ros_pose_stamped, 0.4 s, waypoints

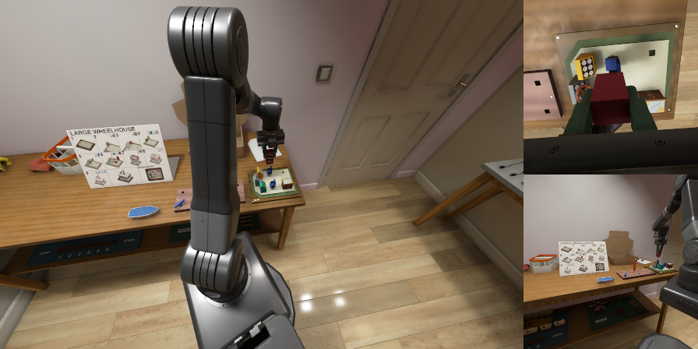R 389 -365 172, 0 1 -100, -36 -93 0, 34. Base. Camera -102 -41 716, 56 -33 -76, -50 -87 0
pose: {position: {x: 0.3888, y: -0.3652, z: 0.1719}, orientation: {x: -0.983, y: 0.183, z: 0.001, w: 0.003}}
gripper: {position: 0.0339}
base: {forward: 0.0000, left: 0.0000, turn_left: 0.000}

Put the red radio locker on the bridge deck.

pose: {position: {x: 0.3714, y: -0.4416, z: 0.1235}, orientation: {x: -0.983, y: 0.184, z: 0.001, w: -0.001}}
gripper: {position: 0.0001}
